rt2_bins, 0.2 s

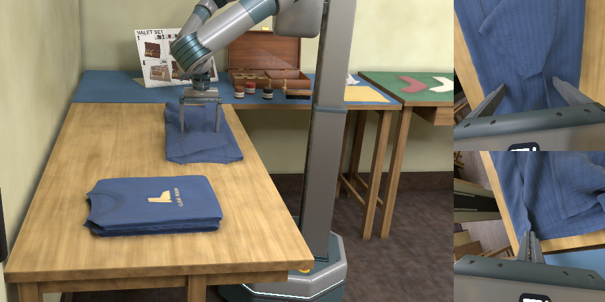R 407 -202 42, -50 17 -85, 80 -27 -53, 3. L 380 146 16, 0 0 -100, 97 24 0, 126. Base. Camera 108 2086 710, 8 -93 -37, -99 -10 5

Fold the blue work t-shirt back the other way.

0 131 127 124 129 132 128 255 128 128 128 128 128 128 4 128 128 128
